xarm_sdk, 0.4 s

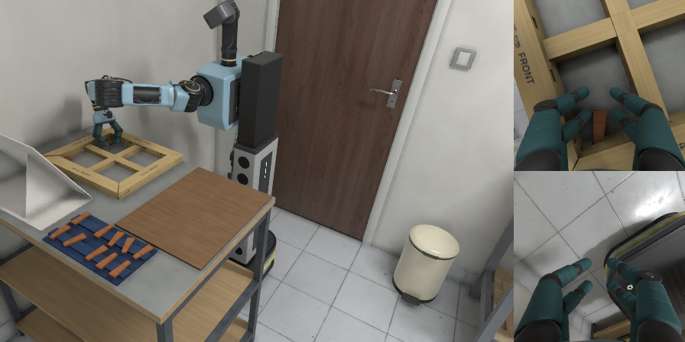R 150 -281 373, 0 0 -100, -83 56 0, 20, tips 19 -18 131, 19 18 131, -19 18 131, -19 -18 131. L 390 351 874, -35 12 -93, 34 94 -1, 27, tips 19 21 131, 19 -22 131, -19 -19 131, -19 27 131. Base. Camera -755 1266 1634, 38 -76 -53, -87 -49 8
right.set_servo_cartesian([149.6, -280.9, 372.9, 179.8, -0.1, -124.0])
right.set_gripper_position(150)
right.move_thumb(18.6, -17.9, 131.3)
right.move_index(18.6, 18.0, 131.3)
right.move_middle(-18.6, 18.0, 131.3)
right.move_ring(-18.6, -18.0, 131.3)
left.set_servo_cartesian([390.2, 350.8, 874.3, -179.7, -21.9, 159.8])
left.set_gripper_position(204)
left.move_thumb(18.6, 21.4, 131.1)
left.move_index(18.6, -21.5, 131.2)
left.move_middle(-18.6, -19.3, 130.9)
left.move_ring(-18.6, 26.9, 130.9)
base.move(0.0, 0.0, 0.0)

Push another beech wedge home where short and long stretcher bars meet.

right.set_servo_cartesian([149.4, -280.7, 373.1, 179.8, 0.0, -124.0])
right.set_gripper_position(151)
right.move_thumb(18.6, -18.0, 131.3)
right.move_index(18.6, 18.0, 131.5)
right.move_middle(-18.6, 18.0, 131.5)
right.move_ring(-18.6, -18.0, 131.5)
left.set_servo_cartesian([374.4, 361.4, 872.0, -181.0, -20.7, 167.1])
left.set_gripper_position(202)
left.move_index(18.6, -20.9, 131.1)
left.move_middle(-18.6, -19.4, 131.0)
left.move_ring(-18.6, 27.0, 130.8)
base.move(-0.1, 0.2, 0.0)
